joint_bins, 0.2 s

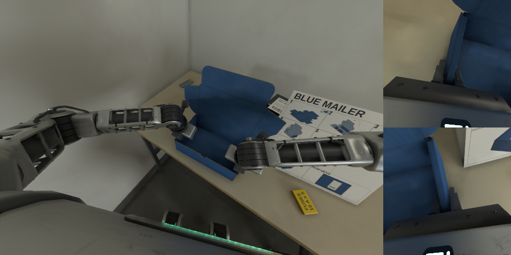R joints 73 34 -111 124 40 -86 120, 354 -127 821, 37 -14 -92, -34 -94 1, 14. L joints 52 39 -78 111 39 -73 53, 440 103 821, 38 -13 -91, -33 -94 -1, 15. Torso joints 426. Base. Head 12 52. Camera 112 15 1293, 61 13 -78, 20 -98 0

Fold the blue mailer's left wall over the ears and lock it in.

134 132 135 138 135 123 126 62 133 129 132 136 134 118 129 62 128 128 128 128 128 128
